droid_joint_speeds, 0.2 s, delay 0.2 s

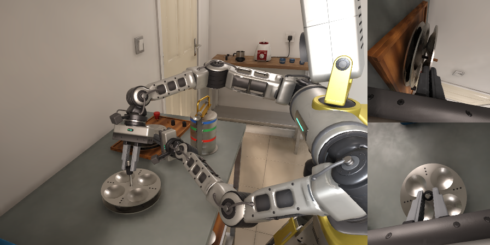R joints 101 14 -105 61 -55 62 -44, 573 14 123, 7 50 -87, 99 -14 0, 17. L joints 45 -18 -56 55 -12 -16 -50, 566 -268 68, 69 -71 -13, 9 -9 99, 2. Torso joints 384. Base. Camera 302 654 581, 15 -89 -43, -99 -15 -2

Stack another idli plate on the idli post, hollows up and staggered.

[-0.04, -0.03, -0.18, -0.01, 0.12, -0.17, -0.10, 1.00, 0.00, 0.00, 0.00, 0.00, 0.01, 0.00, 0.00, 1.00, -0.002, 0.000, 0.000, 0.00]
